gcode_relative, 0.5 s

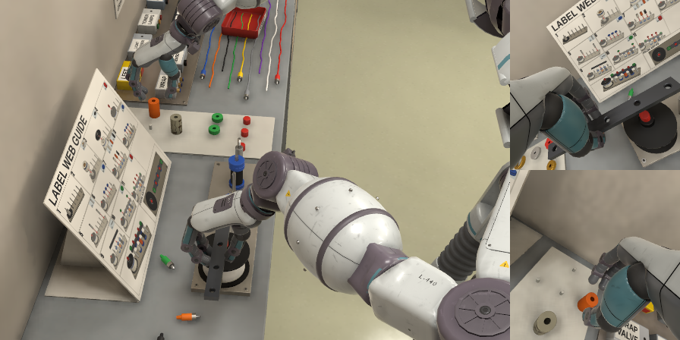R 791 -290 946, 0 1 -100, 100 0 0, 43, tips 21 26 153, 34 90 155, 9 90 154. L 564 284 1015, 0 -2 -100, -100 1 0, 20, tips 21 -37 153, 29 -78 155, 6 -78 154. Base. Camera 438 1240 2088, 5 -74 -67, -100 -8 2

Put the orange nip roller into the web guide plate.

T1 G91 G1 X6.2 Y-5.1 Z-30.9 A0.0 B0.0 C0.0 S43.0
T2 G91 G1 X0.0 Y0.0 Z0.0 A0.0 B0.0 C0.0 S5.4
